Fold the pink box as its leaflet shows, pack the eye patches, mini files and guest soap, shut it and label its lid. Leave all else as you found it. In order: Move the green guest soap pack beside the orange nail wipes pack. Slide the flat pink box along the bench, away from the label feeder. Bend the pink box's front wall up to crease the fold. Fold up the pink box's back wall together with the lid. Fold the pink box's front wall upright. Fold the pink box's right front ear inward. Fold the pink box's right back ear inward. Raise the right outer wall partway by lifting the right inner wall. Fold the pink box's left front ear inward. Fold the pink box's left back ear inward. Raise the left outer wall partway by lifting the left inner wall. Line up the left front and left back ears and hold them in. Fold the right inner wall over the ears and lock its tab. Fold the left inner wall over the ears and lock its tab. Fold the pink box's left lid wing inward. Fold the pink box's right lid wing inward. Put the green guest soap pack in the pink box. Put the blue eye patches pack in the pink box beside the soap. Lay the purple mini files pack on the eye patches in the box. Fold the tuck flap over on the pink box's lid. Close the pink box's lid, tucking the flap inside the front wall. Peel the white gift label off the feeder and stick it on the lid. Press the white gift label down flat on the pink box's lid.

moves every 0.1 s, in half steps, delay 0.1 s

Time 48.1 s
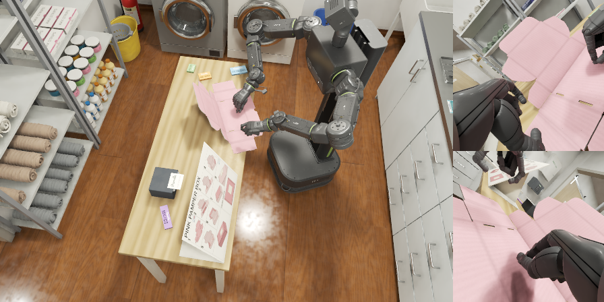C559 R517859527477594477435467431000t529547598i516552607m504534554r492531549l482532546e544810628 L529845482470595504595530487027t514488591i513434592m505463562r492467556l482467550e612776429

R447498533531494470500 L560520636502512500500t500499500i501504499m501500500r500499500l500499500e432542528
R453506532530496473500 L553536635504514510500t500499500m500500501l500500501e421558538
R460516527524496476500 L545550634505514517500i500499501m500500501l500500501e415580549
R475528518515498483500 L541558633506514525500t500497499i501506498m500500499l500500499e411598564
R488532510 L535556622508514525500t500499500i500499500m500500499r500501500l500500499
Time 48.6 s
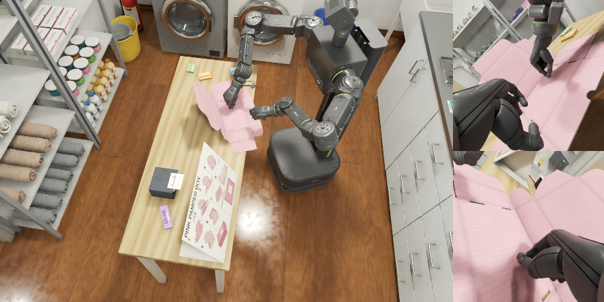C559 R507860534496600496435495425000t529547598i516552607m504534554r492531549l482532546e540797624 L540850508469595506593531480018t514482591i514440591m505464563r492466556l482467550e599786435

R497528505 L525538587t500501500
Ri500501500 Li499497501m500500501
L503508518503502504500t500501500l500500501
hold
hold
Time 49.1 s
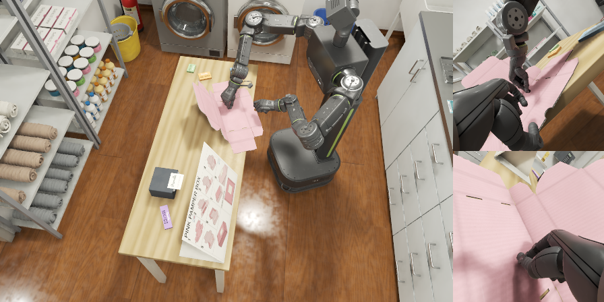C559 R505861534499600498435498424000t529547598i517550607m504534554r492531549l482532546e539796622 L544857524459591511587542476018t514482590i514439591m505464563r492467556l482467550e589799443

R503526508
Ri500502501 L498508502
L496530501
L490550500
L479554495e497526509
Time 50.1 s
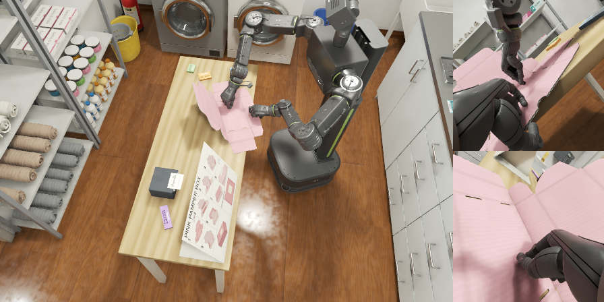C559 R505861534499600498435498424000t529547598i517549607m504534554r492531549l482532546e539796623 L538866522460591511588541477018t514482590i514440591m505464563r492467556l482467550e588804445

L483470495494468475500e466462526
Ri500501500 L485468492495466470500e468456524
L482464491497468470500e470450525
L476458488497474472500t499498499e479452518
L465452486497492480500t499497498e492448503
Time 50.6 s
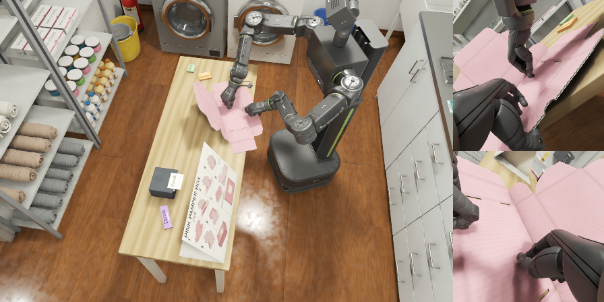C559 R505861534499600498435498424000t529547598i517549607m504534554r492531549l482532546e539796623 L535861520476597502597524496020t515484592i514440591m505464563r492467556l482467550e583797449

L453452484498510488500e506450489
L444458481499524496500t498496498e513454482
L435468478500528498500
L433482477500526500500t497495498
L431496475500524500500
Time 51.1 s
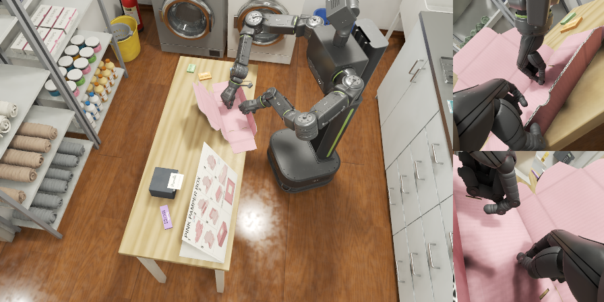C559 R505861534499600497435498424000t529547598i517550607m504534554r492531549l482532546e539796622 L526853518483599502598517488020t516484591i514440591m505463563r492467556l482467550e583788448

L433512475500520500500
L444518479500514498500t496495497
L478506492500506500500t496495498
L513490504500498502500e504496497
L543482513500490502500e509496490
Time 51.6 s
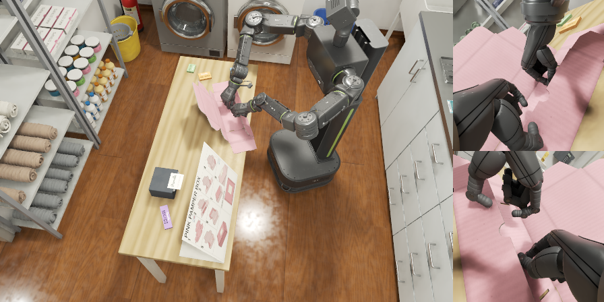C559 R505861534499600497435498424000t529547598i517549607m504534554r492531549l482532546e539796622 L517855514484599504596516478017t514481589i514440591m505463563r492467556l482467550e583787448

L556486519500484502500e505502493
L563500522500478502500t499498500e498514500
R503514508 L560508520500478502500e493518507
R503478508e498478502 L549502516501482504500t501500501
R502440512504502499500 L538492508501488506500t502501501
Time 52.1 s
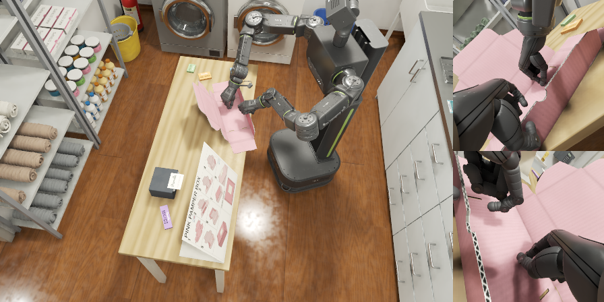C559 R505861534500600498435498424000t529547598i517550607m504534554r492531549l482532546e539796623 L528853518482598502598518490015t511479589i514440591m505463563r492467556l482467550e584788447

R503412528501510504500 L529482503499492506500t502501501
R504406550497518509500 L529478501499494508500t501502501
R504434574494528513500 L529476501499494508500
R500464593491534518500 L527476502499494508500
R497486602489536518500 L522478500501494508500t501501500
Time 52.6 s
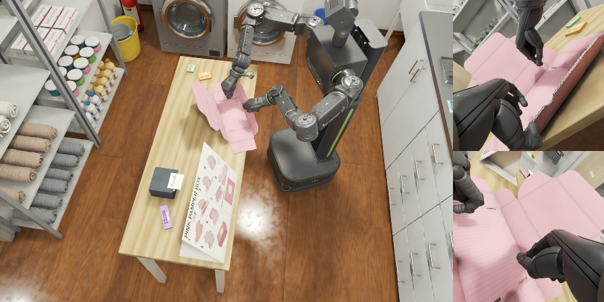C559 R505847543495600497428494431000t529547598i517550607m504534554r492531549l482532546e542789630 L533850518477597501597523495017t513481591i514440591m505463563r492467556l482467550e584788447

R496494606489538518500 L520478501501494508500
R498496606487538518500e555514586 L521476503
R500498606489540520500 L521476503499498506500
R500496606489538520500 L519474505e497478505
R500496606489540520500 L515474508e493472509
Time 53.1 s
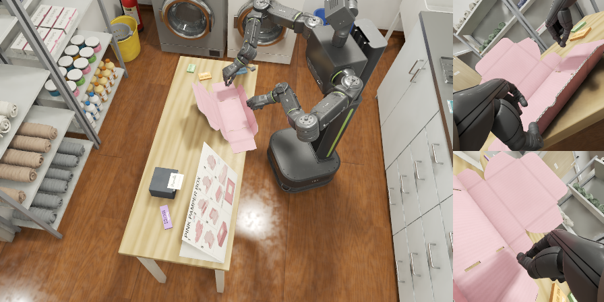C559 R503846563481598492414479453000t529547598i517550607m504534554r492531549l482532546e552792648 L537845519473596501596527498017t514482591i514440591m505463563r492467556l482467550e585788446

R498498606489538520500 L514472508e492464514
R498498596489536518500 L512476508500498500500e492468512
R499498567 L509482505e495474507
R502498534497514507500
hold
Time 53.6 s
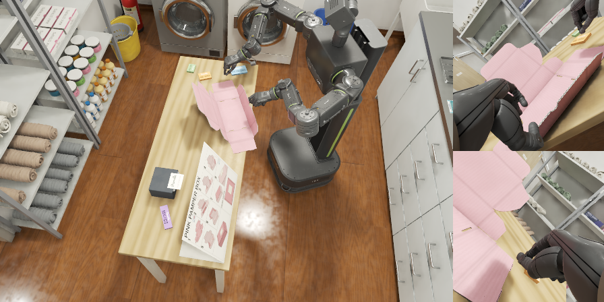C559 R502845582468594491409466476000t529547598i517550607m504534554r492531549l482532546e563794660 L539840520472596500596528499017t514482591i514440591m505463563r492467556l482467550e584782448

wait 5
R502500498 L504498499
hold
hold
hold
Li500499501
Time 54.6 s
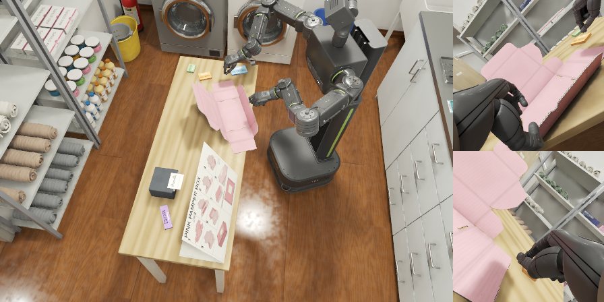C559 R502845582467594492409466477000t529547598i517550607m504534554r492531549l482532546e564794661 L539840520472596500596528499017t514482591i514440591m505463563r492467556l482467550e584781448

Lt500503504i500495506m500500505r500500502
Lt500511512i500486513m499496521r499500515l501502507
Lt501522513i502477511m498475537r498488536l500497526
Lt499523508i504481506m498456534r498461543l497473539
Lt498517501i504488500m499457519r499449529l492449528
Li502495499m501470504r500459510l494453509
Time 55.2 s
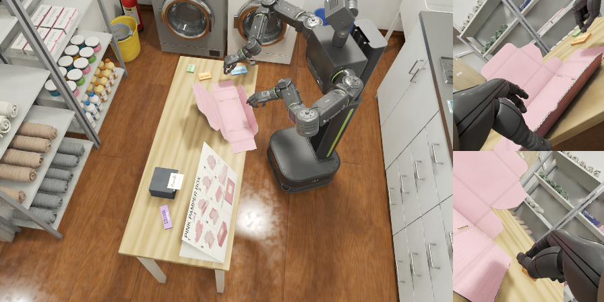C559 R502845582467594492409466477000t529547598i517550607m504534554r492531549l482532546e564794661 L539840520472596500596528499070t514506605i516414605m503432604r490443600l478454588e584781448

Lm500486500r500478499l499472494
Lr500490498l501489495
Rt510500498 L498508498t500496501i500507501m500506500r500501499l501505502
L484530499t500490501i500513501m500512500r500509500l501511504
Rt509500498 L471554497t500486501i500514501m500512500r500511500l500509504
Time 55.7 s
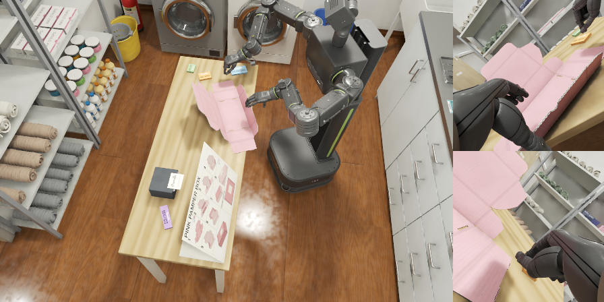C559 R502845582467594492409466477000t534547597i517550607m504534554r492531549l482532546e564794661 L539841520472596500596528499079t513508604i517416605m503415605r490414602l477419589e584781448

Rt507501498 L463572494t500488500i500512500m500512500r500511500l500508501e488546510
Rt506501498 L466572494t500489500i500512500m500512500r500511500l500511500e490546512
Rt506501497 L479552493t500489500i500511500m500512500r500511500l500511500e493530507
Rt506501497 Lt500488500i500512500m500512500r500512500l500511500
R502498500t506501497 Lt500490500i500511500m500512500r500512500l500505500
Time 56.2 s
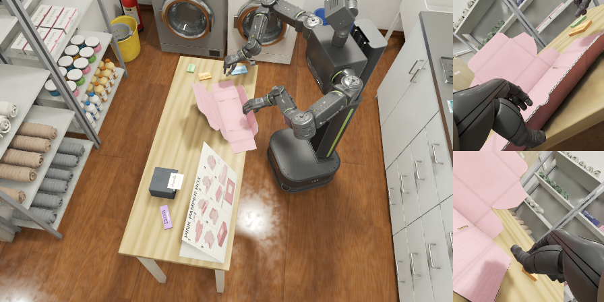C559 R502845582467594492409466477000t545548593i517550607m504534554r492531549l482532546e564794661 L532853519472596500596528499040t513488605i517436605m503435605r490432602l477436592e582788449

Rt506501497 Lt500490500i500506500m500505500r500511500l500505500
Rt506501497 Lt500496500i500504500m500504500r500506500l500503500
Rt506501496 Lt500496500r500503500
Rt500492505i500493497 Lt501493498i500505499m500503499
Rt513478500i500492497 Lt500498500i501500500m500501500
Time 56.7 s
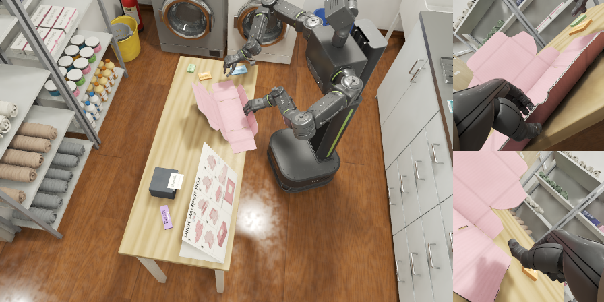C559 R502845582467594492409466477000t555549588i517549607m504534554r492531549l482532546e564794661 L532853519472596500596528499020t513478605i517446606m503445605r490444603l477443592e582789450

Rt517472497i500490496 Li500499500
Rt520466491i500491495
Rt519466485i500493495 Li500499500
Rt516478484i499495496
Rt513491484i499495495
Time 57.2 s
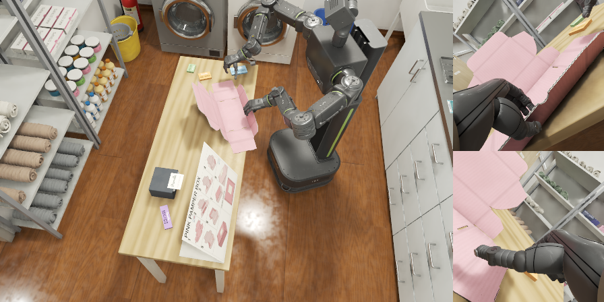C559 R502845582467594492409466477017t580504580i517535599m504534554r492531549l482532546e564794661 L532853519472596500596528499018t513476605i518446605m503445605r490444603l477443592e582789450

Ri500496495
Ri500496495
Ri500497495
Ri499497494
Ri499498495
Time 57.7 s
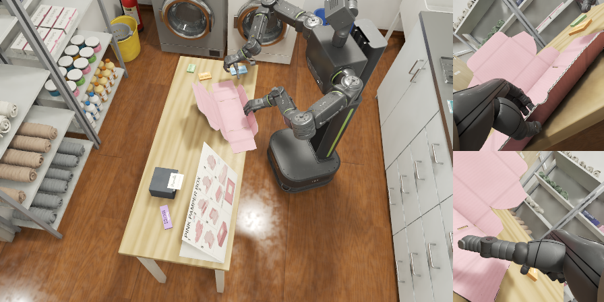C559 R502845582467594492409466477018t590500567i517528591m504534554r492531549l482532546e564794661 L532853519472596500596528499019t513476605i518445605m503445605r490444603l477443592e582789450

Ri499498494
Ri500498494
Ri500498494
Ri500499494 Lt500495500i500504500m500504500r500505500l500504500
Ri500500494 Lt500494500i500505500m500506500r500506500l500505500
Ri500500494 Lt500494500i500505500m500506500r500506500l500506500
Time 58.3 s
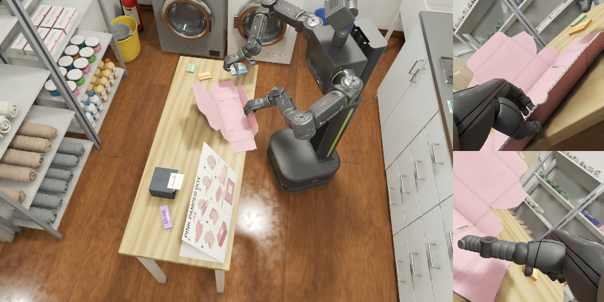C559 R502845582467594492409466477016t590500567i516525580m504534554r492531549l482532546e564794661 L532853519472596500596528499017t513475605i518446605m503446606r490446603l477444592e582789450

Ri500500494 Lt500494500i500505500m500506500r500506500l500506500
Ri500501494 Lt500494500i500505500m500506500r500506500l500506500
Ri500501494 Lt500494500i500506500m500506500r500506499l501506500
Ri500501494 Lt500496498m500503499r500505499l501505500
Ri500502495 Lt502476488i499512494m501505496r500504500l500505500
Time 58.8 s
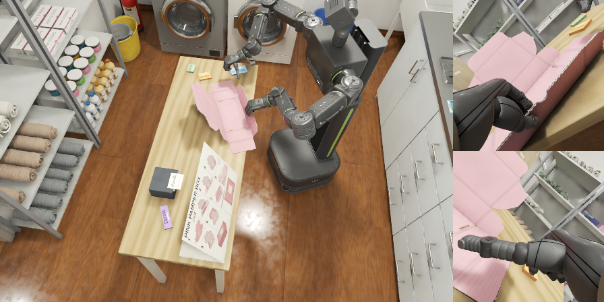C559 R502845582467594492409466477016t590500567i516525570m504534554r492531549l482532546e564794661 L532853519472596500596528499001t513468606i518453606m503456606r490456602l476454592e582789450

Ri501502495 Lt506461474i498521488m501510494
Ri501503495 L502500500t508455464i498527483m501512492
Ri501503495 Lt507457466i498528483m501513492
Ri500503495 Lr501508496
Ri500503495 Li498528482r501509495
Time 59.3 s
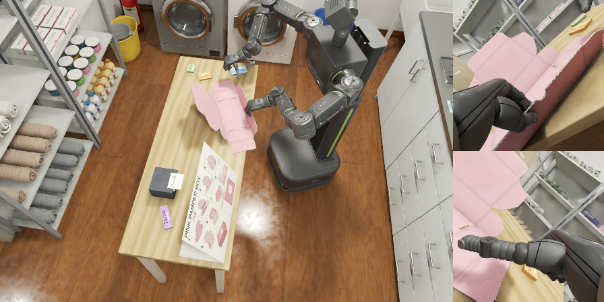C559 R502845582467594492409466477018t590500567i517529561m504534554r492531549l482532546e564794661 L532853519472596500596528499000t514464604i517453606m503457605r490459603l476459592e582789450

Ri500503496
Ri501504496 Lr502503498
L502502498m502512493r502500500
L502510498r502502499
L498516498499500496500r502507497
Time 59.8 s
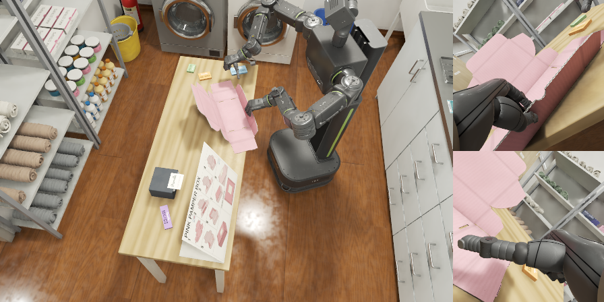C559 R502845582467594492409466477021t590500567i517535554m504534554r492531549l482532546e564794661 L532854519472596500596528499000t514464604i518454605m503457604r489460602l476459592e582789450

L487516496500500486500
L477514494500500476500
L466512490501498467500
L466512490501498467500t507458465i498526484r500505497
L474514492
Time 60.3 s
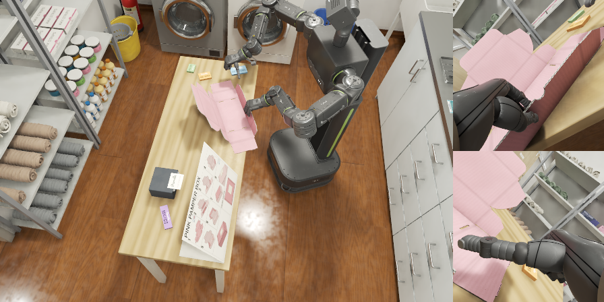C559 R503845582467594492409466477021t590500567i518535553m504534554r492531549l482532546e564794660 L530854519481598500598519499000t515464604i518455605m503458604r491462602l476459592e581787450

hold
Lr501505498
hold
Lt506460467r502504498
Lr502503498
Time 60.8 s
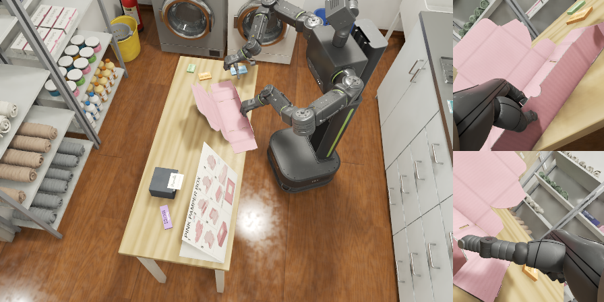C559 R502845582467594492409466477021t590500567i518535553m504534554r492531549l482532546e564794660 L527854518490599500599510499000t515461602i518452605m503456605r488459603l476459592e580784451

R514514500499504504500
R542544497498510511500 Lr502508496
R552576493496514515500
R531600489496514515500
R492596487e472548464
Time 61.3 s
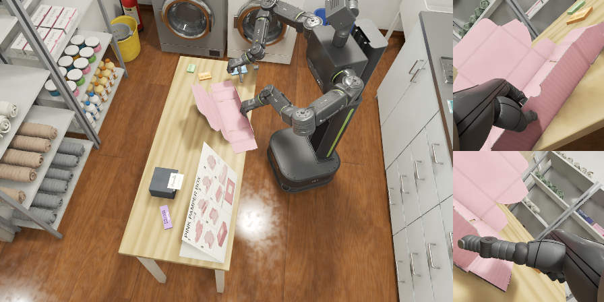C559 R507852582462592493410461482021t590500567i518535553m504534554r492531549l482532546e564798660 L527854518490599500599510499000t515461602i518452605m503456605r490459603l476459592e580785451

R453568488499502504500
R430534483500498500500
R420510471502494498500
R425500452503492495500
R438496433507488495500e449496440
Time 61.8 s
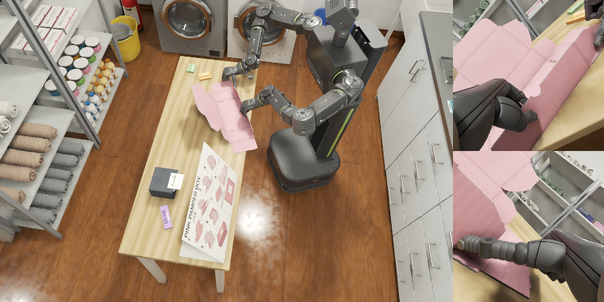C559 R497863578460591493410459483023t590499567i518535553m504534554r492531549l482532546e558804653 L527854518490599500599510499000t515461602i518452605m503456605r490459603l476459592e580784451

R458494418509486494500t501503500e446494430
R480494408513484494500t501506500
R504494406515484493500t503509498
R527494410517482493500t504510496
R546494423517484493500t505511494
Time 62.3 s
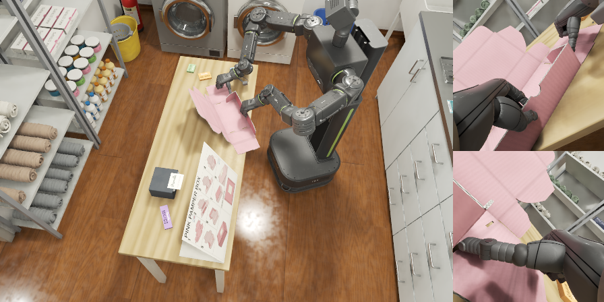C559 R491863563464593495411465470019t589502568i518535553m504534554r492531549l482532546e549803641 L527854518489599500599511499000t516461602i517452606m503457604r490461602l476459592e580785451

R562496445515486493500t504506495e480492465
R559496466511488494500t501500497
R544498484508492497500t498491500
R527500493t495483501
R516500497t495478499
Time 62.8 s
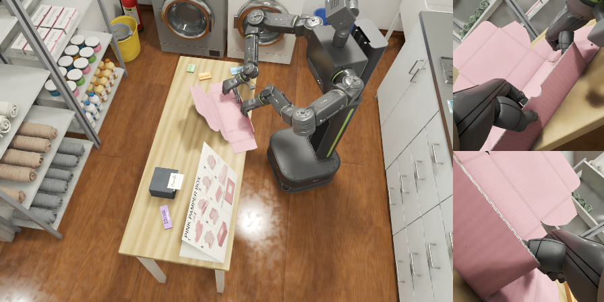C559 R501862554468595501413471460010t591511567i518535553m504534554r492531549l482532546e545802634 L528854518490599500599510499000t516462603i518453605m503457604r490460602l476459592e580785451

R512502498t494476498
R510502500t496483497 Ll501502499
R495500507498500502500t500491496
R463502519492504503500t504497494
R435502537487510506500
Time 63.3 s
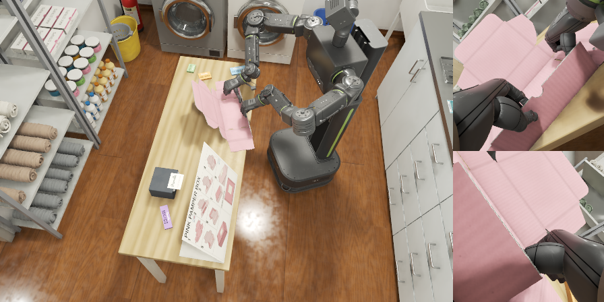C559 R502862554468595501412471461024t587497568i518535553m504534554r492531549l482532546e545802634 L528854518490600501599510498000t516462603i518453605m502456605r490458603l475457592e580784451

R426504563483516507500t503499496
R425504582481516507500e526498548
R420498591481508505500
R407494585482498503500
R393490573486488498500
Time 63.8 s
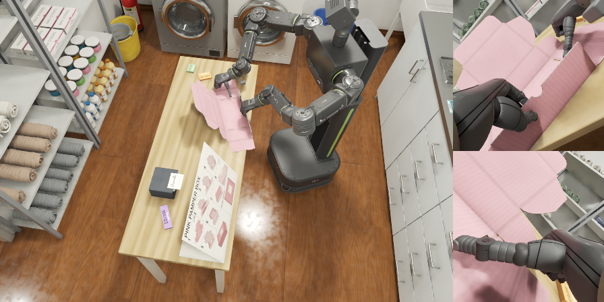C559 R487862566465593493411464472026t591495563i518535553m504534554r492531549l482532546e548803641 L527854518490599501599510498000t516462603i518453605m502456605r490458603l475458592e580784451

R380488557488480498500
R373492540489478498500
R373500515491476497500
R378512484494478499500
R403518452496480501500 L502514498500498498500
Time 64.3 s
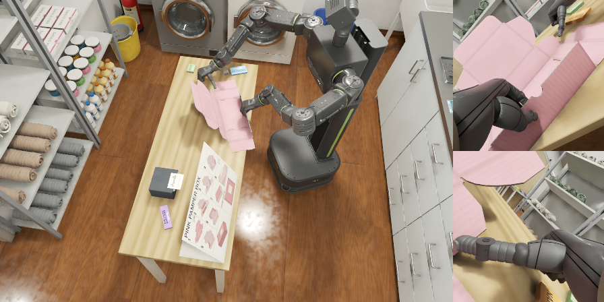C559 R463862575469593481414464463026t591495563i518535553m504534554r492531549l482532546e548799640 L527854518490599500599510498000t515462603i518453605m502456605r490458603l475458592e580784451

R448518424498484502500
R497514425498492502500e483520448
R540504461500504502500e508526513
R566492497502516502500e526520558
R578478519504526499500
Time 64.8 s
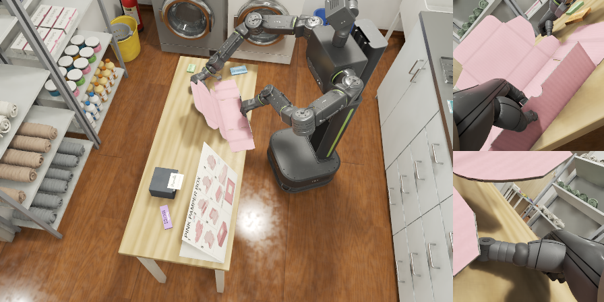C559 R458865565470593478417463458026t591495563i518535553m504534554r492531549l482532546e541800626 L527854518490600501600510498000t516462603i518453605m502456605r490458603l475458592e580784451

R584470516506534499500
R585468500510538496500t498497502
R584466480511542496500t496495503
R576470459514544500500t495495503
R559478443517544503500t496495502e471502436
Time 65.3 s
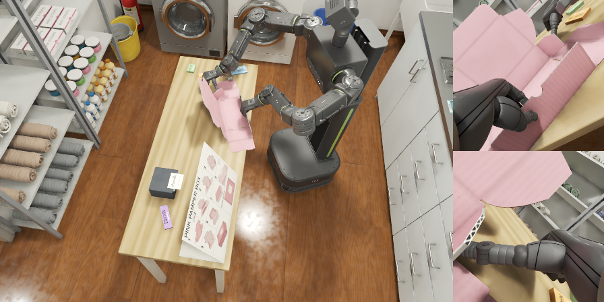C559 R474859566467594491409466478027t587494568i518535553m504534554r492531549l482532546e546801637 L527854518490600500600510498000t515462603i518453605m502456605r490458603l475458592e581784451

R539492429517540505500
R516506426517532505500
R495520432513522504500t500499499
R485524448508514501500t499499499
R484520468t499499500
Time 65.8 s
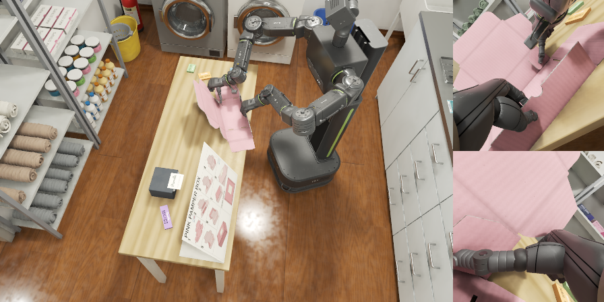C559 R479859555464593508407464496032t583489569i518535553m504534554r492531549l482532546e541804623 L527854518490600501600510498000t516462603i518453605m502456605r490458603l475458592e580784451

hold
Rt501500499
R503492508500498500500t502500498i499500500
R514474532496492501500t503500498
R511460553494484499500t502500498
